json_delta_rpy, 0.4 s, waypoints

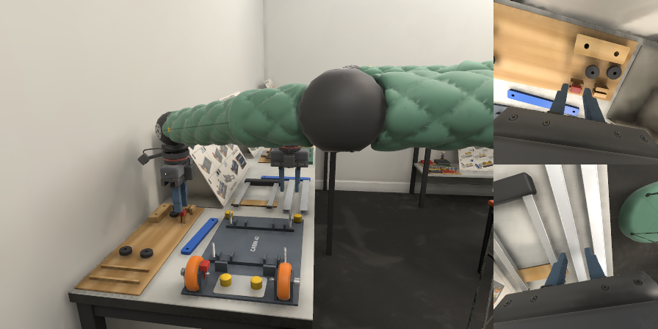R 715 -132 842, 0 0 -100, -100 0 0, 34. L 993 64 855, 0 0 -100, 0 -100 0, 29. Base. Camera 645 860 1218, 19 -94 -29, -98 -19 -3

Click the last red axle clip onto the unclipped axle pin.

{"right": {"position": {"x": 0.0, "y": 0.3, "z": 0.1}}, "left": {"position": {"x": 0.3, "y": -0.1, "z": -14.3}, "rotation": {"roll": 0.0, "pitch": -0.1, "yaw": 0.0}, "grip": 0.00}}
